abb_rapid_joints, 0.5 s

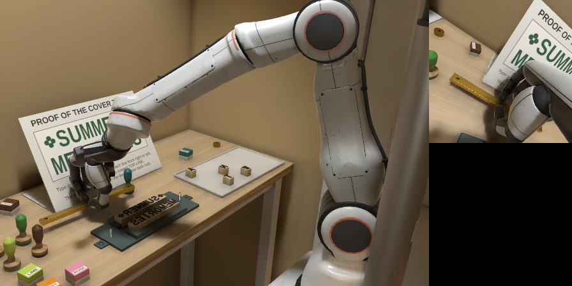R joints -25 9 117 -48 29 53, 610 206 22, 2 1 -100, 100 -5 2, 1, tips 24 51 154, 26 82 156, 9 64 89, -14 60 80, -31 59 73. Torso joints 372. Base. Camera -209 731 571, 60 -71 -37, -75 -66 5
MoveAbsJ [-24.6,8.7,116.6,-48.1,29.0,53.3], vmax, fine, tool0;
g_MoveTo 1.2;
Set_thumb [24.2,50.5,154.4];
Set_index [25.6,82.1,156.3];
Set_middle [9.3,63.9,89.3];
Set_ring [-14.1,60.0,79.6];
Set_little [-31.3,59.4,72.5];
Set_torso [371.9];
Set_base [0.0,0.0,0.0];

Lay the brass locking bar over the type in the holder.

MoveAbsJ [-24.6,8.3,116.3,-47.2,29.6,51.9], vmax, fine, tool0;
g_MoveTo 0.0;
Set_thumb [25.7,63.2,148.6];
Set_index [27.8,69.5,149.7];
Set_middle [9.3,64.0,89.2];
Set_ring [-14.3,60.3,79.1];
Set_little [-30.8,59.4,72.6];
Set_base [-0.1,0.1,0.0];
